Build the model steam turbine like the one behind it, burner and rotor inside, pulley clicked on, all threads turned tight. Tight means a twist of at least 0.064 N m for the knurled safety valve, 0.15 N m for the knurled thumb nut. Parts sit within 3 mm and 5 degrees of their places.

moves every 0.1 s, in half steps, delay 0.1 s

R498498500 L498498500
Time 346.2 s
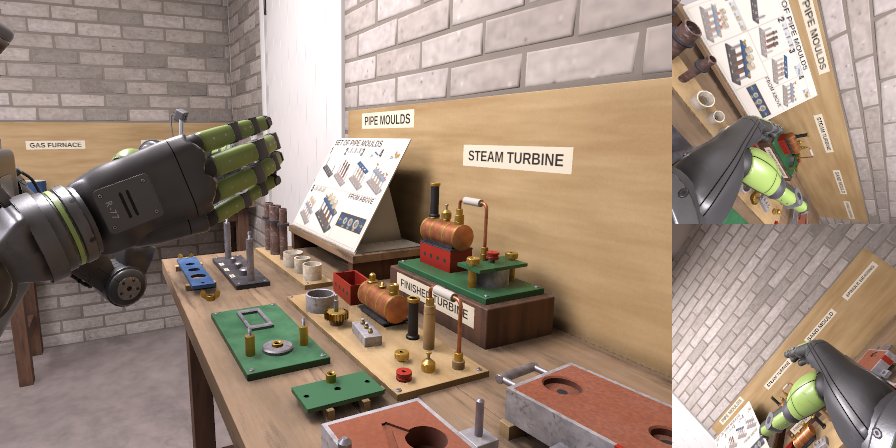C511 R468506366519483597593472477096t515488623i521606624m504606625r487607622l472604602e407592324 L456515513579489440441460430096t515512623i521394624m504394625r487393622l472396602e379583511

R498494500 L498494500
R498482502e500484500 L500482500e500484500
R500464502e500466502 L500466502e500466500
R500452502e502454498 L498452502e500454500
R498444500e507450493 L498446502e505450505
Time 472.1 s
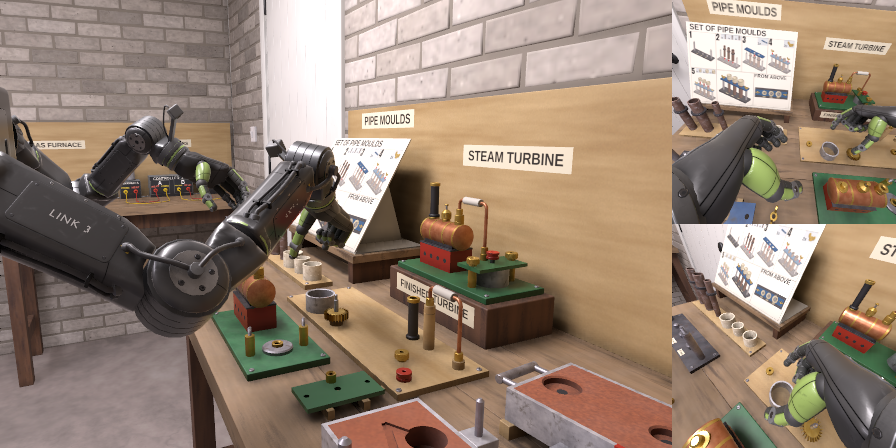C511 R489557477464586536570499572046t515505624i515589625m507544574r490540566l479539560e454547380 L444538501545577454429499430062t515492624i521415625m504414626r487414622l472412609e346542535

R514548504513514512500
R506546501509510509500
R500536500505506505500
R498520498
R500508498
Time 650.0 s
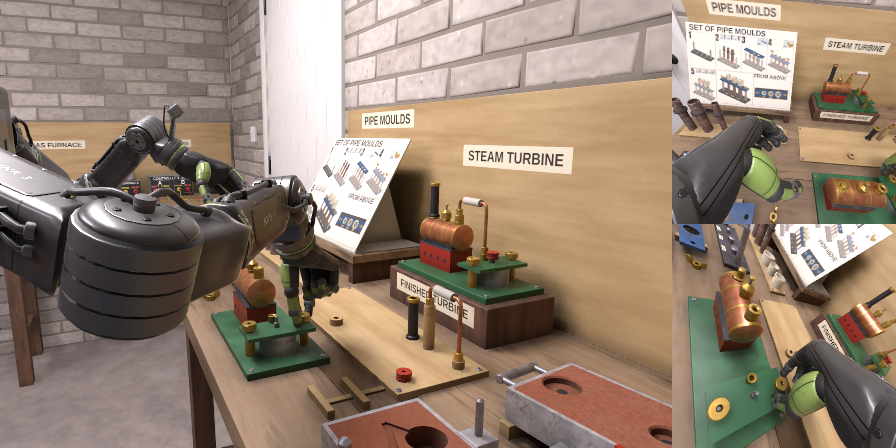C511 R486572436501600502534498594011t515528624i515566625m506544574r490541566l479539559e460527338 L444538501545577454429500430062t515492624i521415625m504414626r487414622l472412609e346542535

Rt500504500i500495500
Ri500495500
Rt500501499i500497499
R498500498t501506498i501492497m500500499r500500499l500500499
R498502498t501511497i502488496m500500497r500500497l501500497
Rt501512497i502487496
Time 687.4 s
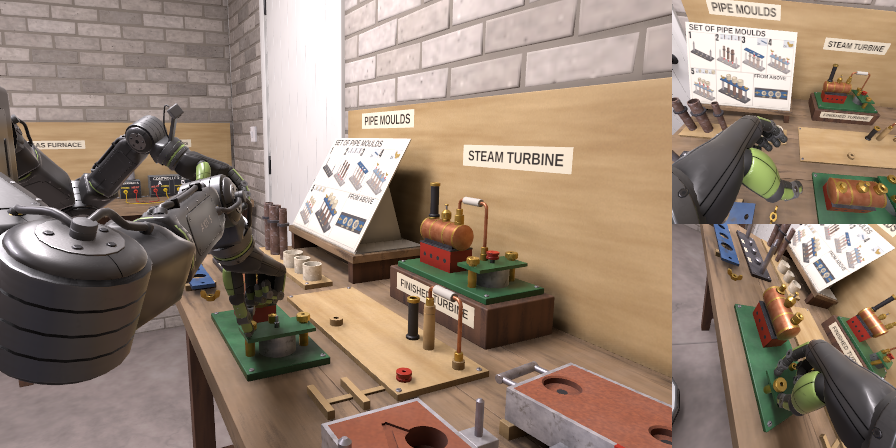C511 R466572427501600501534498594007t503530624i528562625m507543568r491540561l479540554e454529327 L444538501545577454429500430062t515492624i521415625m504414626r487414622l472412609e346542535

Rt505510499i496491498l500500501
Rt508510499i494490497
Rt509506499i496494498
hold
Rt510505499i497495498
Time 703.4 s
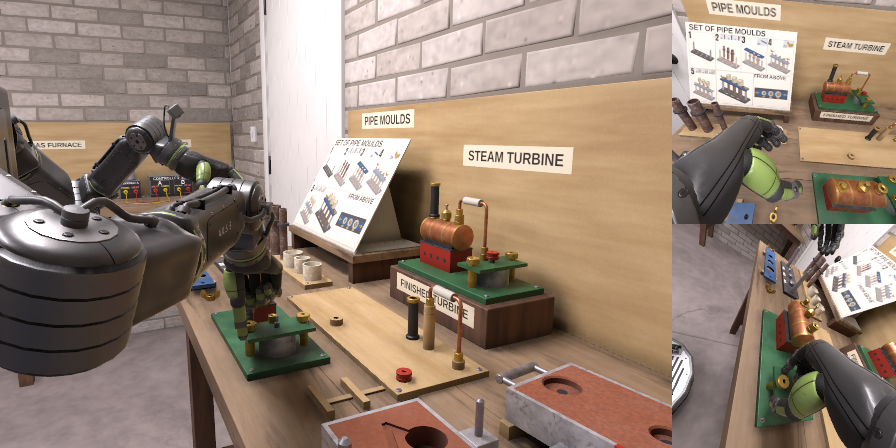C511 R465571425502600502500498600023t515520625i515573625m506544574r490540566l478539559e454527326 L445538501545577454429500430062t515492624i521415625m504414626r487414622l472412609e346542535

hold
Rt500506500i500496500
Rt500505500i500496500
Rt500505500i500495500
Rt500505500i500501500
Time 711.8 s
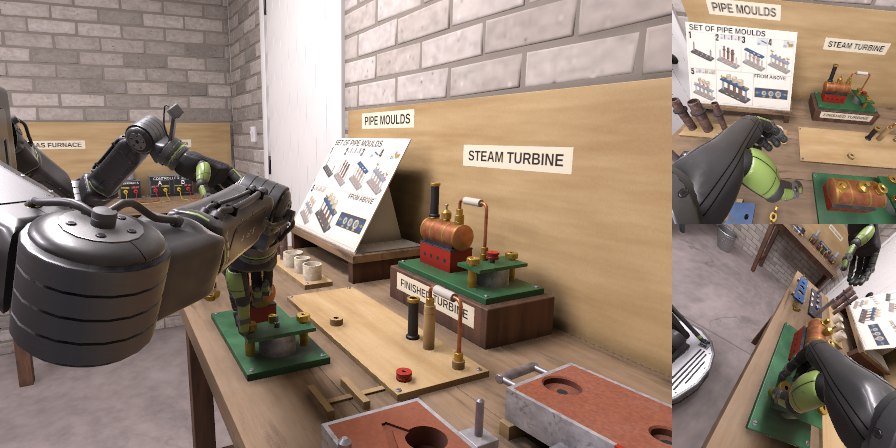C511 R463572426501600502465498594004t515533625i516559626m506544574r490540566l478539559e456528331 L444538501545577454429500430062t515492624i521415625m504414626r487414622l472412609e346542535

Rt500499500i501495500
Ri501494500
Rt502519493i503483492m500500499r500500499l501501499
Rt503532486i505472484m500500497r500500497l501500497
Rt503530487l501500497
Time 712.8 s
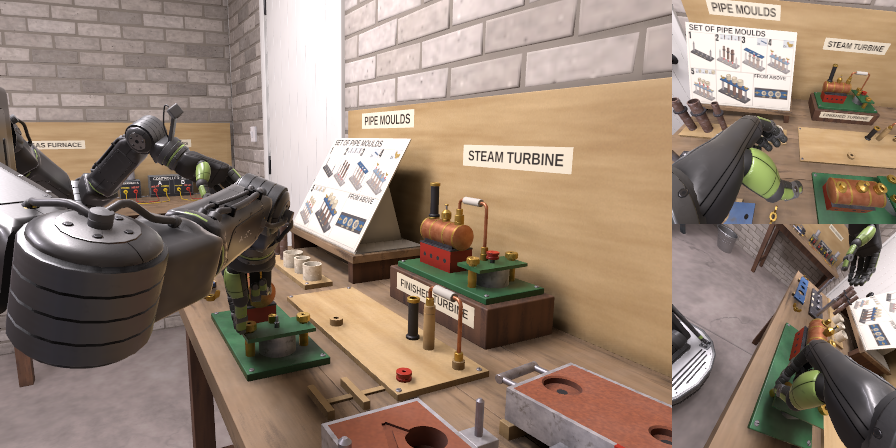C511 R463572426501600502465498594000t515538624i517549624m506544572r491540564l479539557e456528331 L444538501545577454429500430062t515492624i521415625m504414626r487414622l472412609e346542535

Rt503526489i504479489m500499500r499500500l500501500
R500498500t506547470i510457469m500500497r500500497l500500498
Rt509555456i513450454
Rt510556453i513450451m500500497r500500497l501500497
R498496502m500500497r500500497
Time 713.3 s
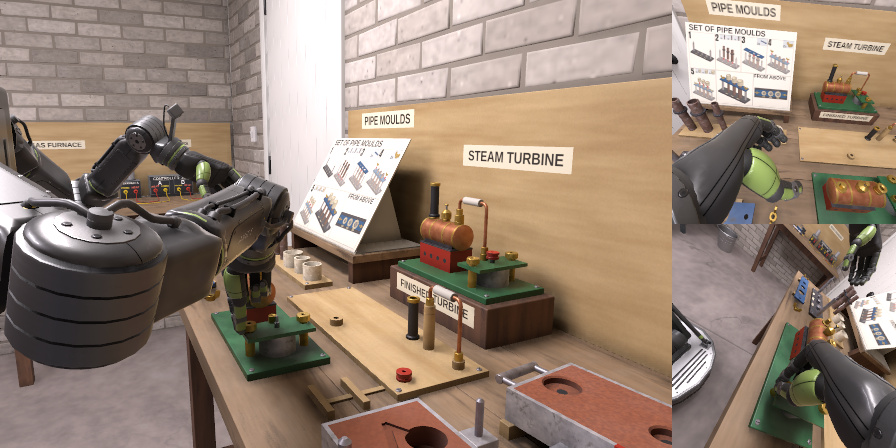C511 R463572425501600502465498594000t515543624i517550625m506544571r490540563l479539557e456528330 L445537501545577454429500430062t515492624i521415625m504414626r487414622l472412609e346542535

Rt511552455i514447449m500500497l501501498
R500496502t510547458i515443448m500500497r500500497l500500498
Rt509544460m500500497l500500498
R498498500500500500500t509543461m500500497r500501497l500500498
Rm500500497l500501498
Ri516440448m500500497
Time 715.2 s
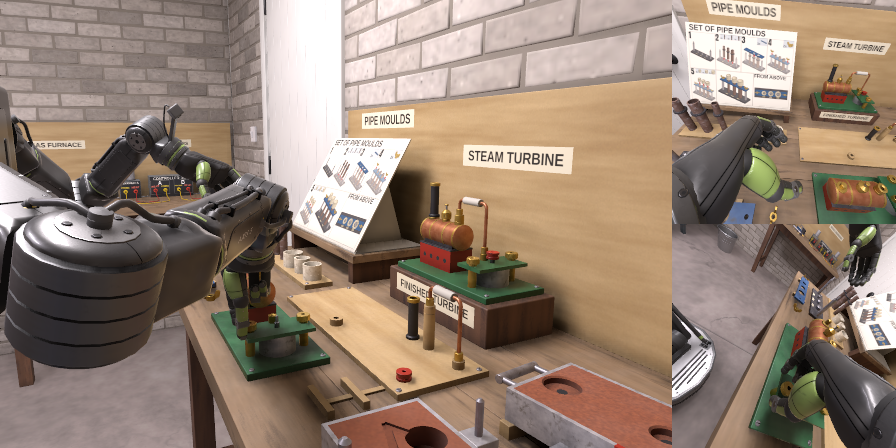C511 R462572426501600502465498594023t515520624i515573626m506544574r490540566l478539559e456528330 L444538501545577454429500430062t515492624i521415625m504414626r487414622l472412609e346542535

Rr500501501
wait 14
R498498498500512500500
R498498498500526500500
R498498500500532500500
R498498500500532500500
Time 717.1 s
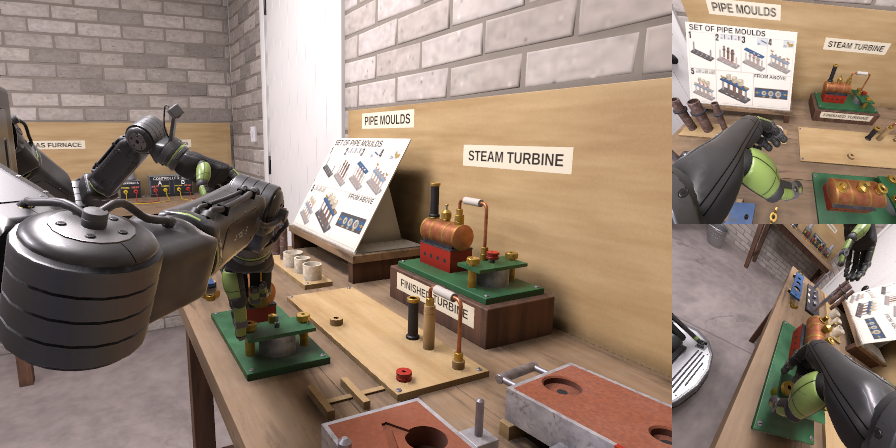C511 R462572426501600502474498597023t515520624i515573626m506544574r490540566l478539559e455528329 L445538501545577454429499430062t515492624i521415625m504414626r487414622l472412609e346542535

R500498498502530500500
R500498498502530500500
R498498500500530500500
R498498500500530500500
R500498500500532498500
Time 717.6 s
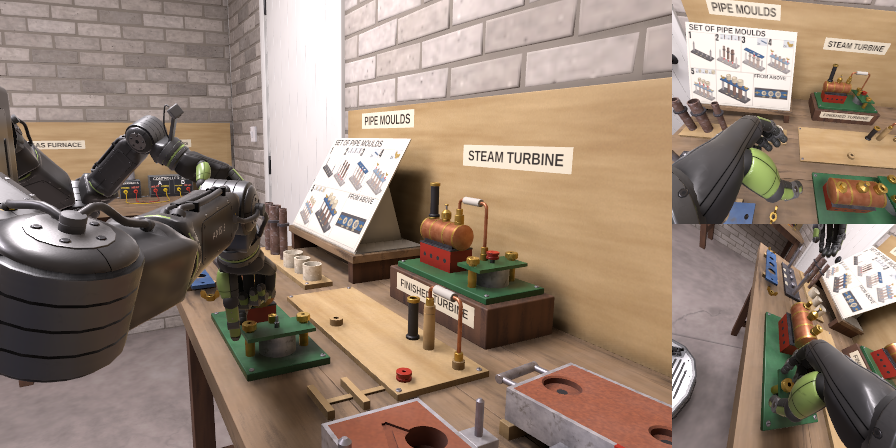C511 R462572426500600502503498600023t515520624i515573626m506544574r490540566l478539559e454528326 L444538501545577454429500430062t515492624i521415625m504414626r487414622l472412609e346542535

R500498498500532498500
R498498498500530500500
R498498500500528500500
R498498500500518500500
hold
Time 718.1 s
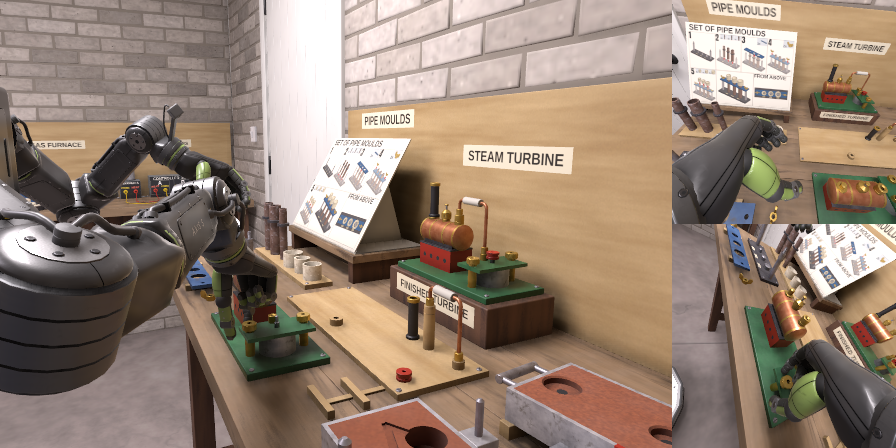C511 R462572426501600502531498595023t515520624i515573626m506544574r490540566l478539559e452530325 L444538501545577454429500430062t515492624i521415625m504414626r487414622l472412609e346542535

hold
Rt500505500i500494500
hold
Rt500505500i500494500
Rt500504500i500493500
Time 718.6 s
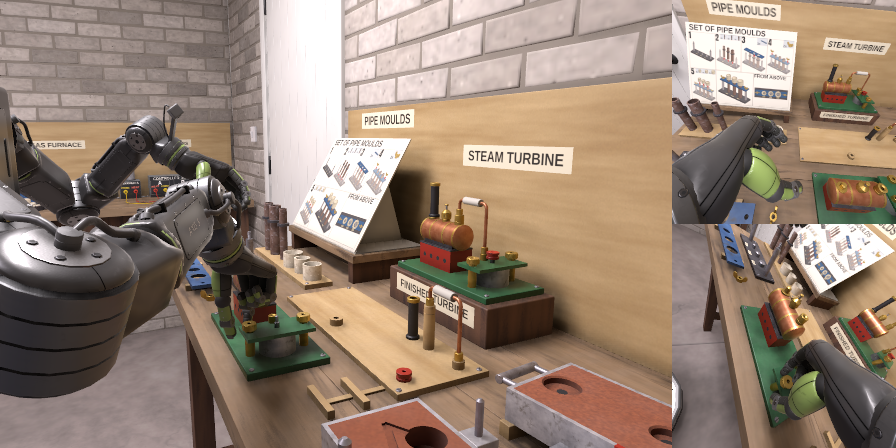C511 R462572426501600502534498594017t515525624i515569626m506544574r490540566l478539559e452530325 L444538501545577454429500430062t515492624i521415625m504414626r487414622l472412609e346542535

Rt500504500i500498499
Rt500504500i500499499
Rt500504500
Rt500504500
Rt500504500
Rt499504500
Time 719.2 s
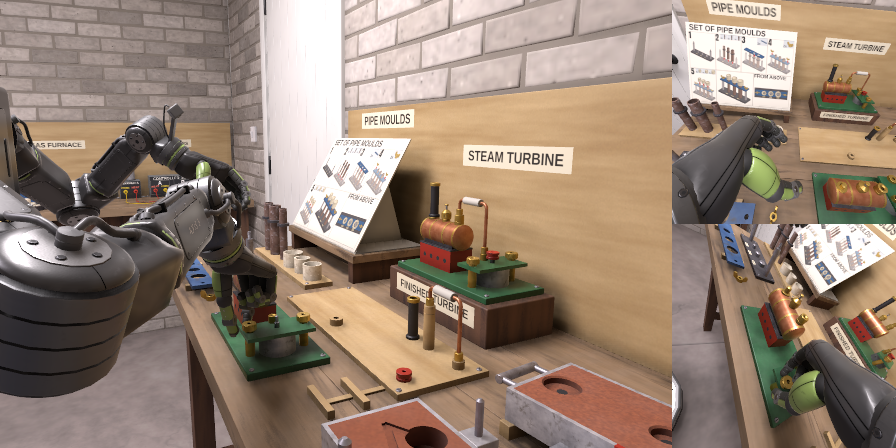C511 R462572426501600502533498594009t516532624i515568625m506544574r490540566l478539559e452530325 L444538501545577454429500430062t515492624i521415625m504414626r487414622l472412609e346542535

Rt499504500i500499500
Rt500504500
Rt500504500
Rt500504500
Rt500504500i500499500
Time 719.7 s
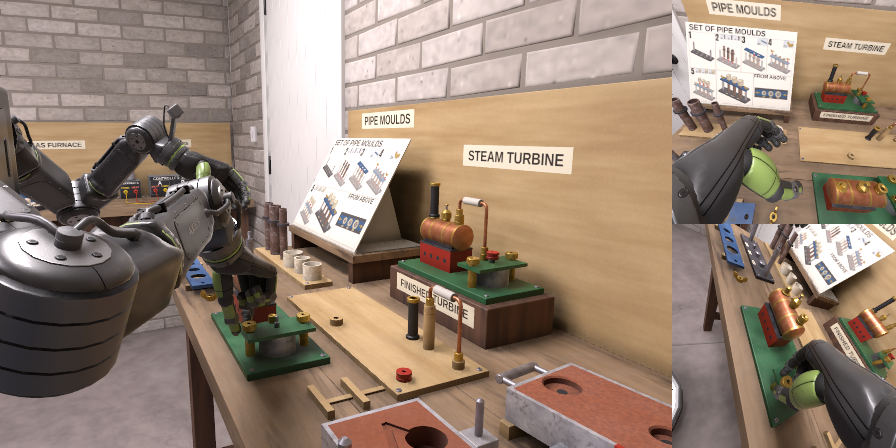C511 R462572426501600502533498594003t515537624i515568626m506544574r490540566l478539559e452530325 L444538501545577454429500430062t515492624i521415625m504414626r487414622l472412609e346542535

Rt500504500
Rt500502500i500498500
Rt501514494i502483495m500500499r500500498l501500499
Rt504533481i506464483m500500497r500500497l501500498
Rt509546463i511450465l501500497
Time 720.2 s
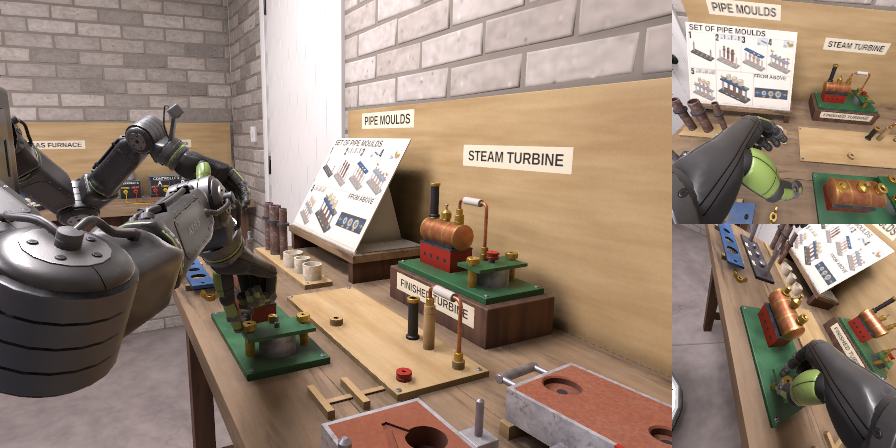C511 R462572426501600502533498594000t516547622i516563625m507544574r490540565l479539559e452530325 L444538501545577454429500430062t515492624i521415625m504414626r487414622l472412609e346542535

Rt508543462i511455464m500500497r500500497
R502498498t507540464m500500497r500500497l501500498
Rt497487507i499501502m500500503r500500503l500500503
Ri500501502
Ri500500501
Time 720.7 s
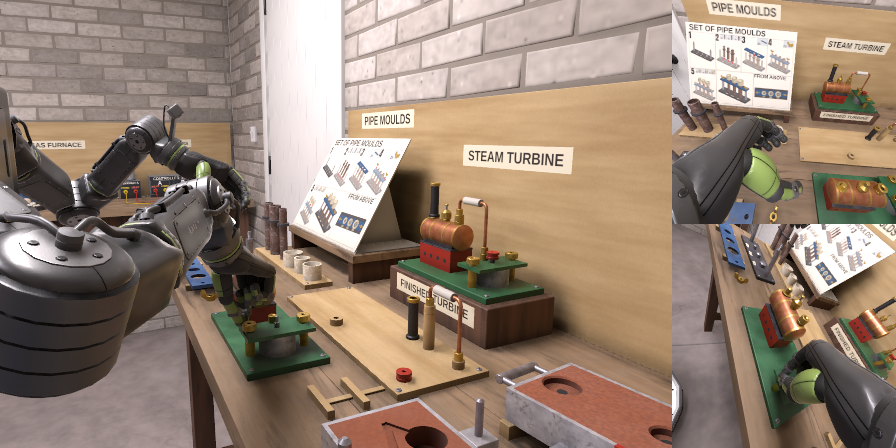C511 R462572426501600502533498594000t518553620i516560625m507544572r490540564l479539558e453530326 L444538501545577454429499430062t515492624i521415625m504414626r487414622l472412609e346542535

Ri500497500
R498498498
Ri500496500
Ri500495500
R498498498i500495500
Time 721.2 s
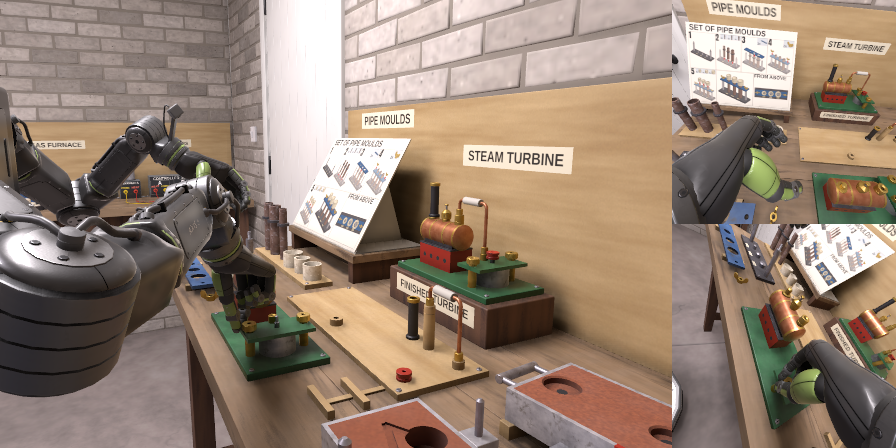C511 R462572426501600502533498594000t515543625i516560626m507544574r490540566l479539559e453530326 L444538501545577454429499430062t515492624i521415625m504414626r487414622l472412609e346542535

Ri501494500
Ri501493500
Rt501510496i502486495
Rt504534482i507465480m500500498r500500498l500500498
Rt508549464i511453462m500500497
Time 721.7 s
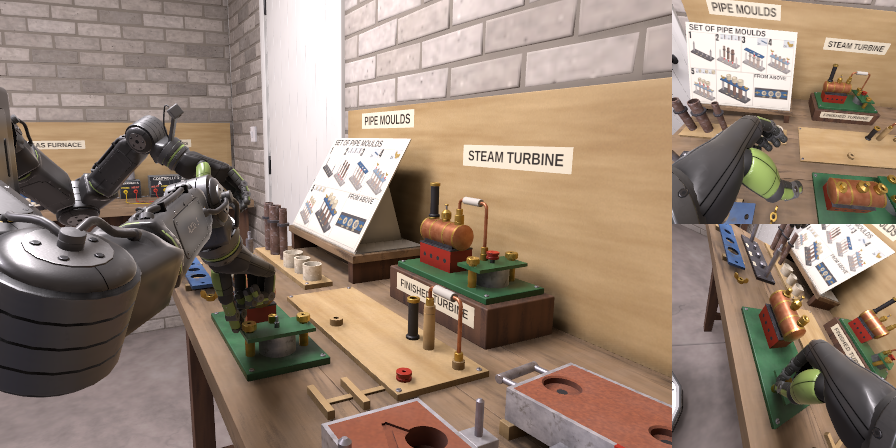C511 R462572426501600502533498594000t515544624i516554626m507544574r490540566l479539559e453530326 L444538501545577454429500430062t515492624i521415625m504414626r487414622l472412609e346542535

Rt507542472i510459470r500500498
Rt505514491i503484490m500499500r499500500l501500500
Rt506481502i497519502m500500502r500500502l500500502
Rt505470504i495536508
Rt505470505i496534508m500500502
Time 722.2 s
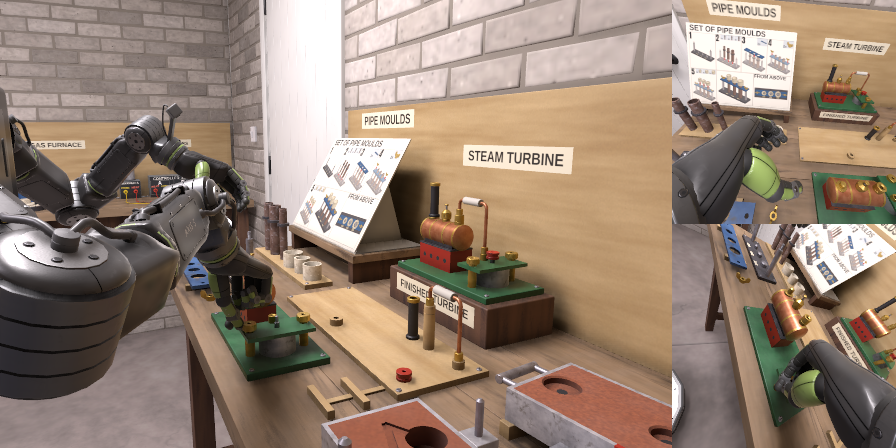C511 R461572426501600502533498594000t509547619i519544618m507544573r490540566l478539559e452530326 L444537501545577454429500430062t515492624i521415625m504414626r487414622l472412609e346542535

Ri496529507
Ri499509501
hold
hold
hold
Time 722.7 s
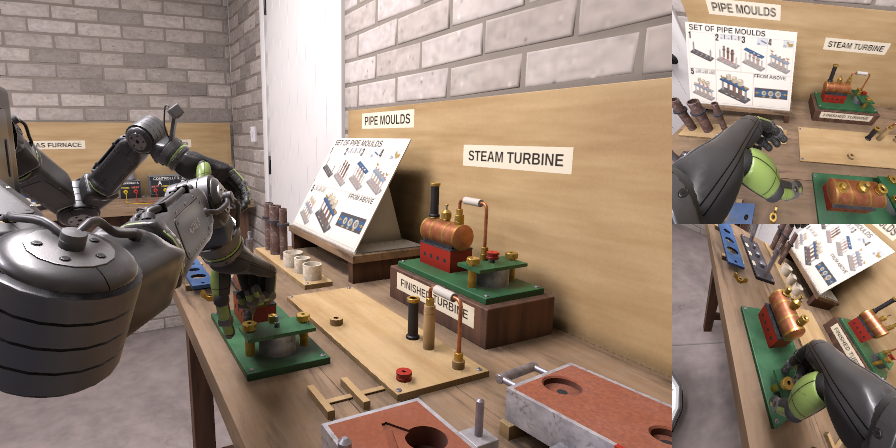C511 R462572426501600502533498594023t515520624i515573625m507543574r490540566l478539560e453530326 L445538501545577454429500430062t515492624i521415625m504414626r487414622l472412609e346542535

hold
Ri500499500
hold
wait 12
R498498500500494500500
R498498500500486500500
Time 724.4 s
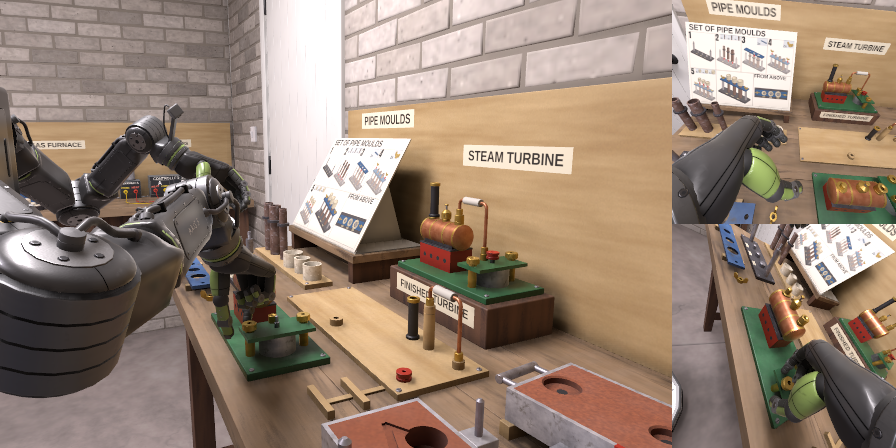C511 R462572426501600502533498594023t515520624i515573625m507543574r490540566l478539560e453530326 L444538501545577454429500430062t515492624i521415625m504414626r487414622l472412609e346542535

R500498498500484500500
R498498498500484500500
R498498498500484500500
R498498498500486500500
R498498500500486500500
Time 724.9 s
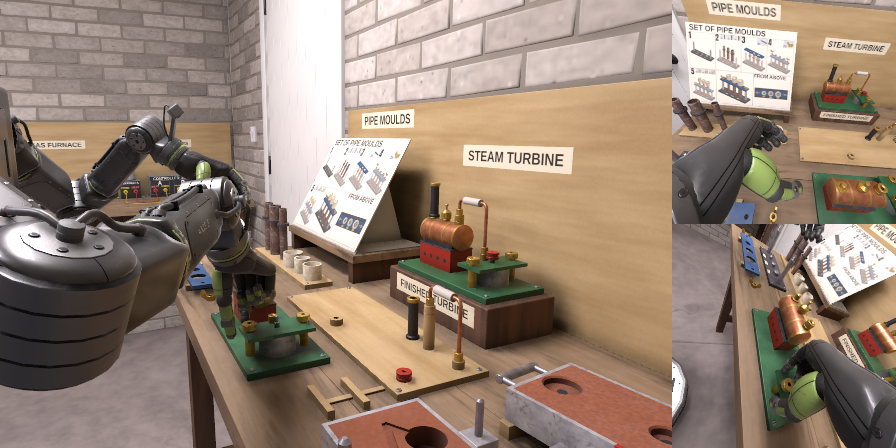C511 R462572426501600502519498598023t515520624i515573625m507543574r490540566l478539560e453529325 L444538501545577454429500430062t515492624i521415625m504414626r487414622l472412609e346542535

R498498500500484498500
R498498500500484500500
R498498498500486500500
R498498498500486500500
R498498498500486500500
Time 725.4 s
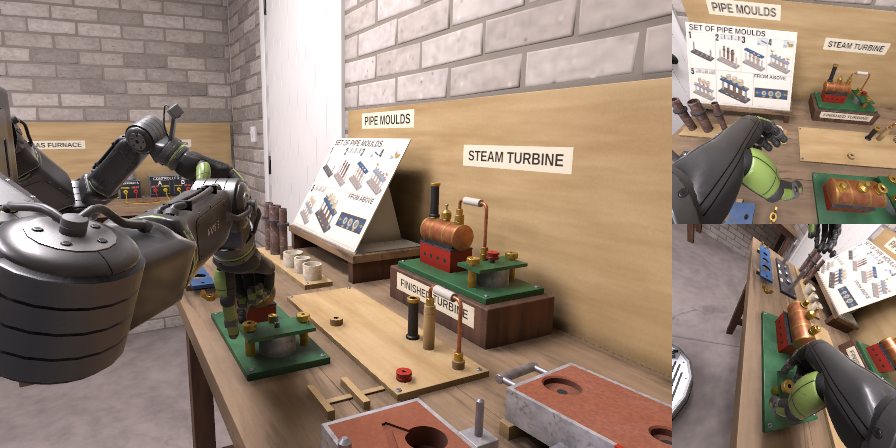C511 R462571426501600502503498600023t515520624i515573625m507543574r490540566l478539560e454528326 L444538501545577454429500430062t515492624i521415625m504414626r487414622l472412609e346542535

R498498500500490500500
hold
hold
R502498500500508500500t500505500i500495500
R506498501500514500500
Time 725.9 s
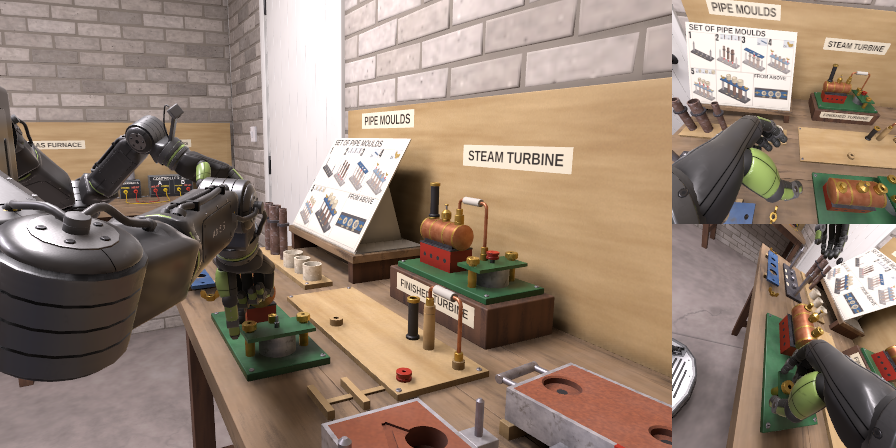C511 R462571426501600502500498600023t515520624i515573625m507543574r490540566l478539560e454528326 L444538501545577454429500430062t515492624i521415625m504414626r487414622l472412609e346542535

R508498501500518500500
R510498501500520498500t500503499i500496499
R510498503500520498500t501507499i501492498m500500497r500500497l501500498
R508498503500518500500t501500500i500498500m499500500r500500499l501500500
R506498501500514500500t500503500i500497500m500500499r500500499l500500499
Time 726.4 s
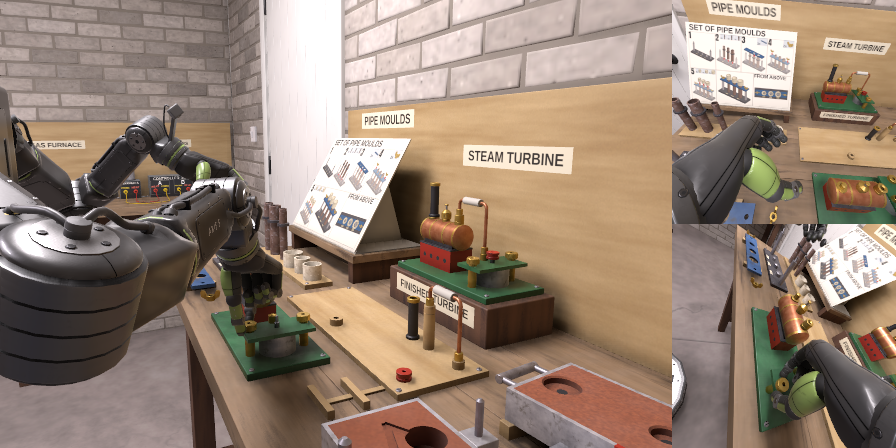C511 R465571427502600502517498599010t515528623i516564624m507543573r490540565l479539559e454529327 L444538501545577454429500430062t515492624i521415625m504414626r487414622l472412609e346542535

R504498500500510500500t499497501i499504501m500500502r500500502l500500501
R502498500500506500500
Rr500500501
Rt500499500
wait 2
Rt500505500i500495500
R498498498
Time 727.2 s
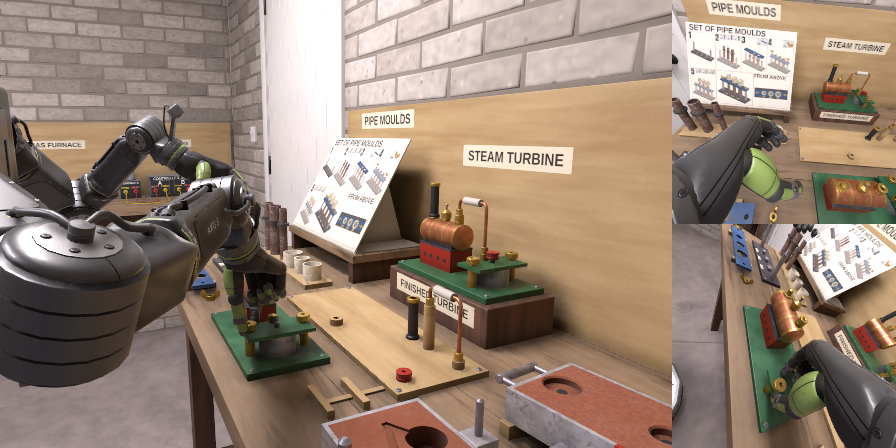C511 R466571427501600502523498597014t515526624i515567625m506543574r490540566l479539559e454529327 L444538501545577454429500430062t515492624i521415625m504414626r487414622l472412609e346542535

Rt500505500i500495500
Rt500499500i501495500
Rt500499500i501494500
Rt500504499i500496499
Rt501509498i501492497m500500497r500500497l500500498
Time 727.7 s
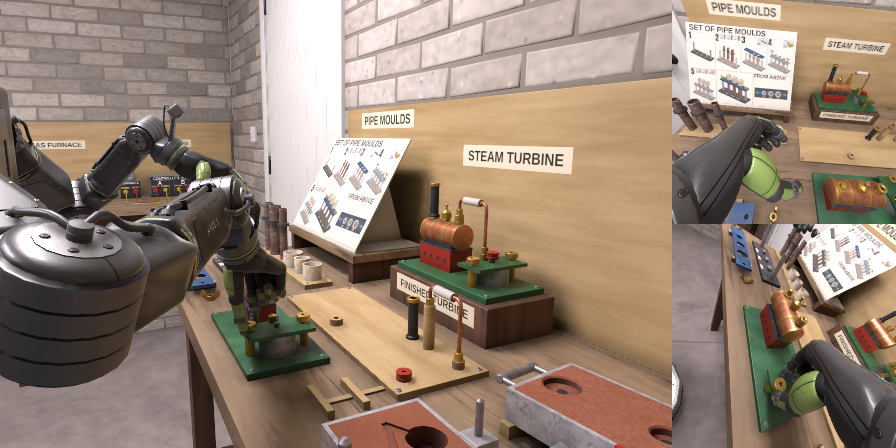C511 R466571427501600502523498597009t515528625i516562626m506543574r490540566l479539559e454529327 L444538501545577454429500430062t515492624i521415625m504414626r487414622l472412609e346542535

Rt501510498i501492497
Rt501510498i502491497m500500497r500500497l501500497
Rm500500497r500500497
Rm500500497r500500497l501501498
Rm500500497r500500497l500500498
hold
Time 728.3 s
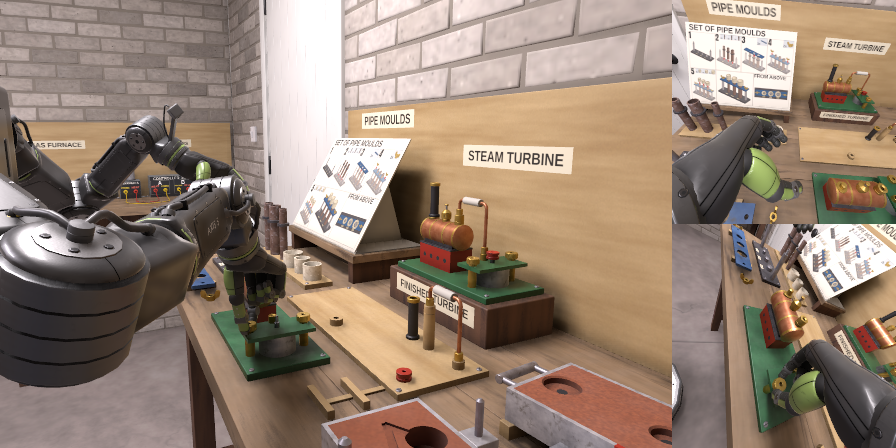C511 R466571427501600502523498597007t515530624i516561625m507544568r490540560l479540555e454529327 L444538501545577454429500430062t515492624i521415625m504414626r487414622l472412609e346542535

Rm500500497r500500497l500500498
hold
hold
Rm500500497r500501498l500501498
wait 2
Ri501492498m500501499r499502499l500501499
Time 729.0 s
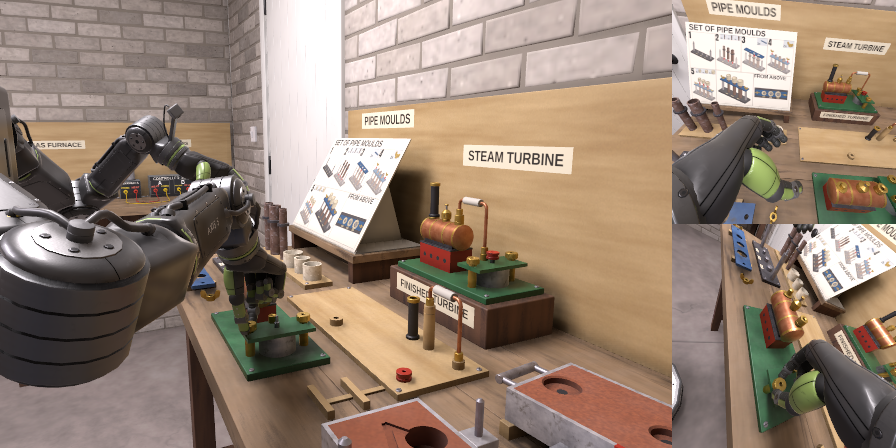C511 R466571427501600502523498597007t515530624i516561625m507544564r491541557l478541552e454529327 L444538501545577454429500430062t515492624i521415625m504414626r487414622l472412609e346542535

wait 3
Rt501504499i501496499m500500501r500499501l500500501
Rt500496500i500504500m500500502r500499502l500499502
Rt498495500i501504500m500499503r500499503
Rt494497500i506503500m500499503l501499502
Rt489502500i511498500r500500502
Rt487506500i512494500m500500502l501500502
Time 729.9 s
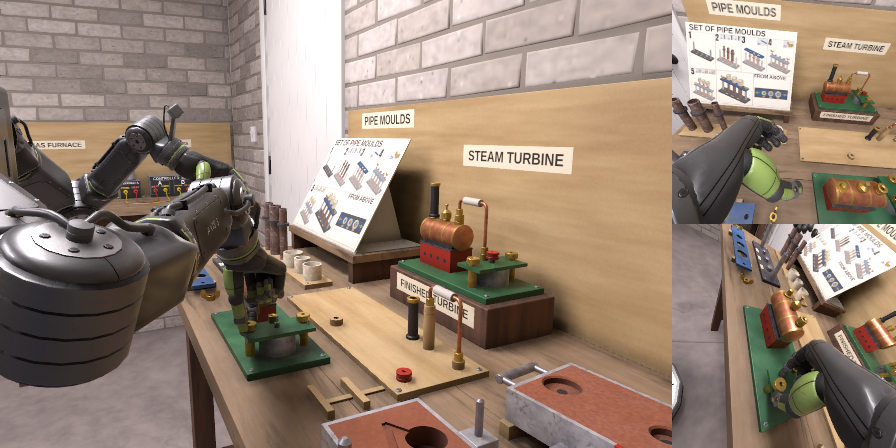C511 R466571427501600502523498597013t513527624i518565626m507544566r490541559l478541553e454529327 L444538501545577454429500430062t515492624i521415625m504414626r487414622l472412609e346542535

Rt491508500i508493500r500500502
Rt498508500i501492499m500500502
Rt506510499i496491498
Rt509510499i494490497
Rt509506499i496494498l500500501
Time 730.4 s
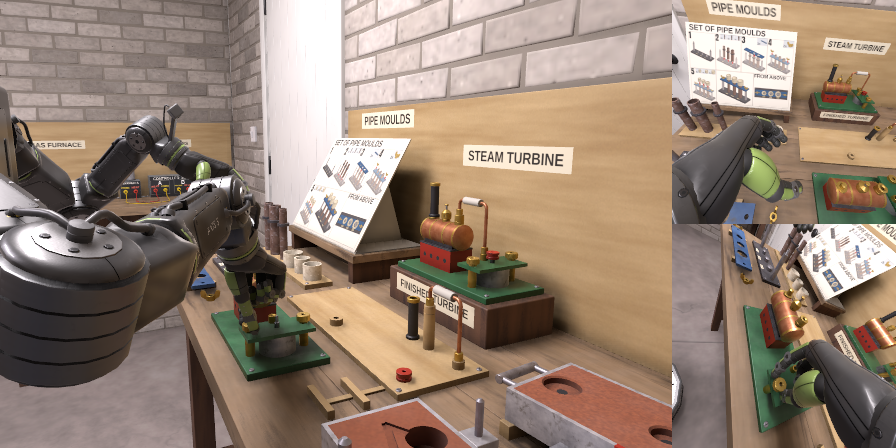C511 R466571427501600502523498597000t502536625i528555625m507544569r490541561l479541555e454529327 L444538501545577454429500430062t515492624i521415625m504414626r487414622l472412609e346542535

Ri496495498r500500501
Rt509505499i495495498
Rt510506499m500500501
Rt511506498i495494497
Rt512507498i495494497
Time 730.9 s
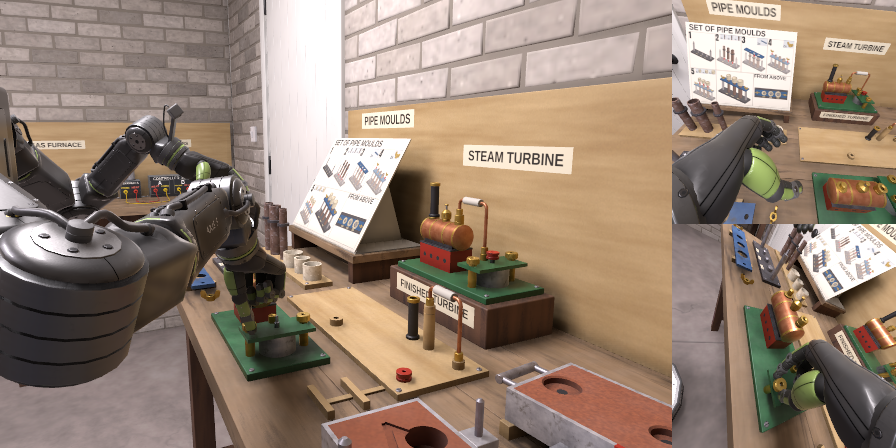C511 R466571427501600502523498597002t505534625i524557626m507544569r490541562l478541556e454529327 L444538501545577454429500430062t515492624i521415625m504414626r487414622l472412609e346542535

Ri494493497
Rt511509497
hold
Rt507498500i498502500
Rt507495500i498505500
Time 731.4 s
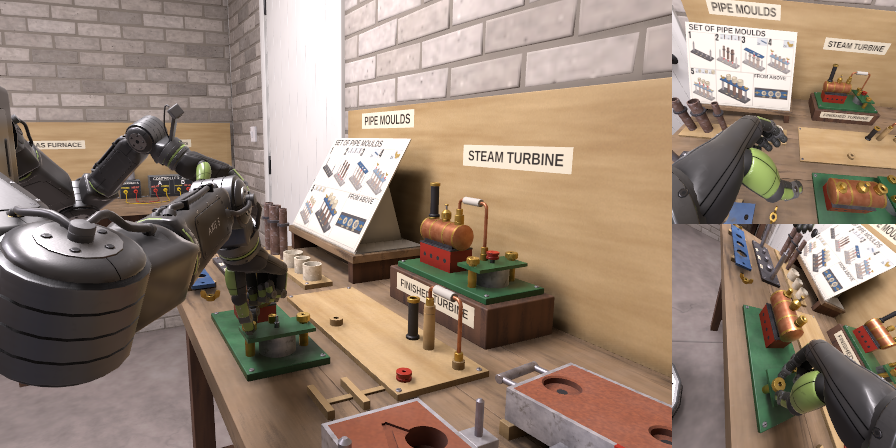C511 R466571427502600502523498597006t510531624i517560626m507544570r490541562l478541556e454529327 L445538501545577454429499430062t515492624i521415625m504414626r487414622l472412609e346542535

Rt506495500i499505500
Rt498497500i504503500
Rt490501500i510500500
Rt486505500i513495500
Rt487508500i511493500
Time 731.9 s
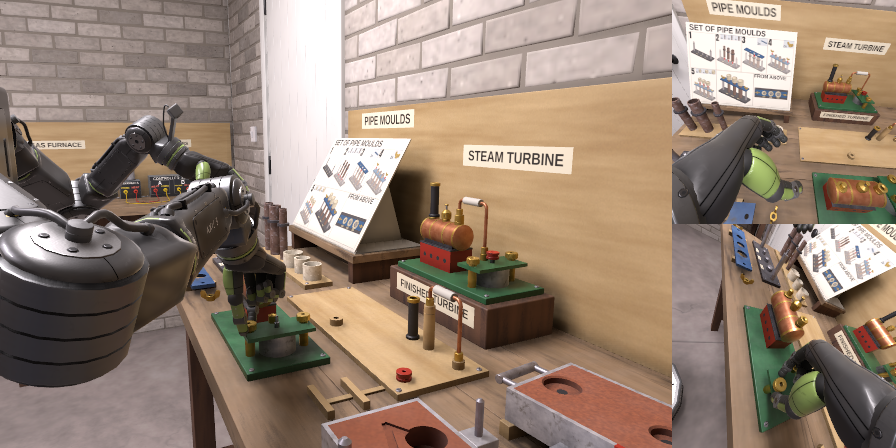C511 R466571427501600502523498597013t512526624i520565626m507544570r490541562l478541556e454529327 L444538501545577454429500430062t515492624i521415625m504414626r487414622l472412609e346542535

Rt495508500i505492499
Rt503509500i498491499
Rt508510499i494490497
Rt509507500i494493498
hold
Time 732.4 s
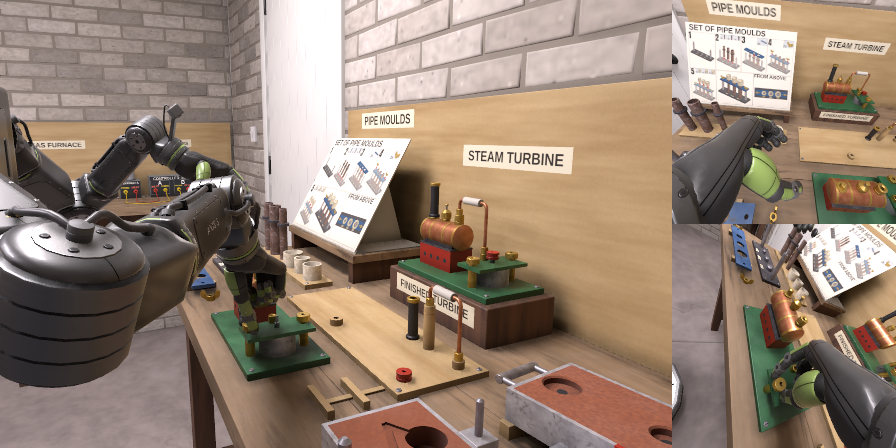C511 R466571427501600502523498597000t503536625i528555625m507544570r490541562l478541556e454529327 L444538501545577454429500430062t515492624i521415625m504414626r487414622l472412609e346542535

Rt509506499i496495498
Rt510506498i496495497
Rt511506498i495495497
Rt511507498i494495498
Rt511508498i494494498
Rt511509497i495493497
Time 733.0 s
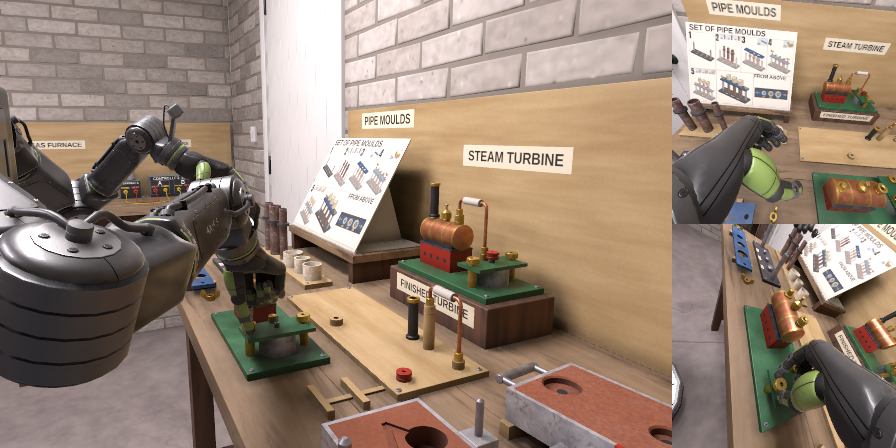C511 R466571427501600502523498597004t507533625i522559626m507544570r490541562l478541556e454529327 L444538501545577454429500430062t515492624i521415625m504414626r487414622l472412609e346542535

Rt511509497
Rt508509497i499491497
Rt506504499i499496499
Rt506497500i499503500
Rt506494500i499505500
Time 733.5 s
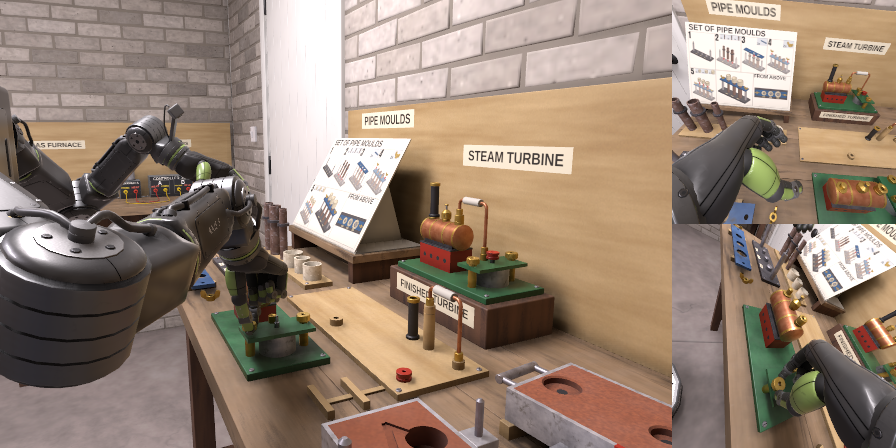C511 R466571427502600502523498597008t512530624i515562626m507544570r490541562l478541556e454529327 L445538501545577454429500430062t515492624i521415625m504414626r487414622l472412609e346542535

Rt504496500
Ri500503500
Rt499499500i501501500
hold
Rt500501500i499500500
Ri499501500m500500502r500500502l500499502
Rt499501500l501498503
Rt499502500i500497500m499500504r500499504l501499503
